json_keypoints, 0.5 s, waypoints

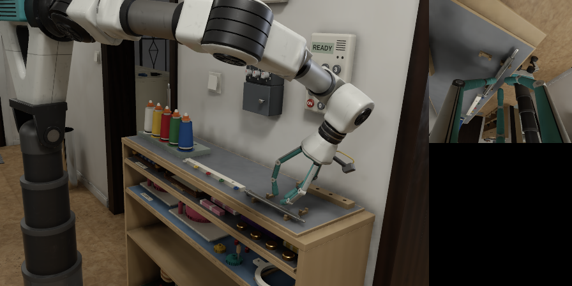R 374 -528 63, -8 48 -87, -95 21 21, 22, tips 0 -17 198, 15 8 199, -16 9 198. Base. Camera -459 -1007 477, 73 63 -28, 66 -75 3
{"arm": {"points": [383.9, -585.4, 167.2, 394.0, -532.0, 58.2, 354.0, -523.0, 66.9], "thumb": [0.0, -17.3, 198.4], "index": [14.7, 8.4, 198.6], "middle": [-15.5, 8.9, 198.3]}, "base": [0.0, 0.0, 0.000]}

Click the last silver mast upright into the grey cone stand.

{"arm": {"points": [384.3, -577.8, 134.5, 395.6, -524.6, 25.3, 354.2, -514.8, 34.5], "thumb": [0.0, -17.9, 199.1], "index": [16.4, 9.1, 200.0], "middle": [-16.0, 9.2, 199.7]}, "base": [0.1, 0.0, 0.000]}
